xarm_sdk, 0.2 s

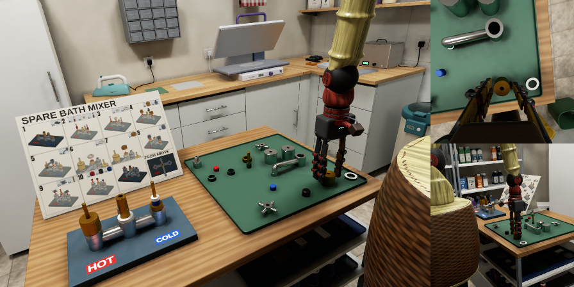R 405 -93 42, 0 1 -100, -25 -97 -1, 50. Base. Camera -20 533 486, 78 -46 -42, -54 -84 -7
arm.set_servo_cartesian([405.4, -93.5, 42.3, -179.6, 0.1, -14.6])
arm.set_gripper_position(325)
base.move(0.0, 0.0, 0.0)

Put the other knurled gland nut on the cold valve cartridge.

arm.set_servo_cartesian([405.1, -93.4, 36.8, -179.7, 0.1, -14.6])
arm.set_gripper_position(164)
base.move(0.1, 0.1, 0.0)
